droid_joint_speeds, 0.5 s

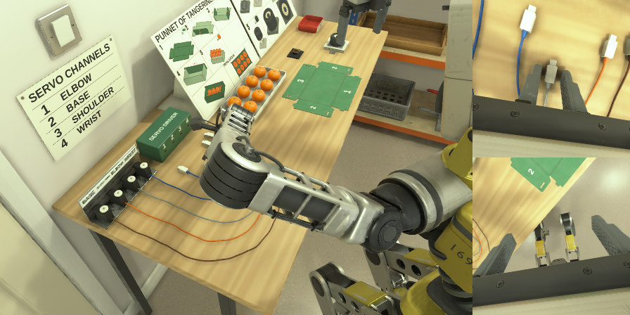R joints 146 1 -133 50 -25 105 -146, 457 -67 280, 0 0 -100, 0 -100 0, 110. L joints -25 128 16 114 91 -58 81, 453 383 17, 34 25 -91, 60 -80 0, 28. Torso joints 222. Base. Camera -168 590 711, 63 -29 -72, -45 -89 -4

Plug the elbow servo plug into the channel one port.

[0.00, 0.00, 0.00, 0.00, 0.00, 0.00, 0.00, 0.00, 0.05, -0.01, 0.01, -0.04, 0.06, -0.04, -0.08, 1.00, 0.000, 0.000, 0.000, 0.000]
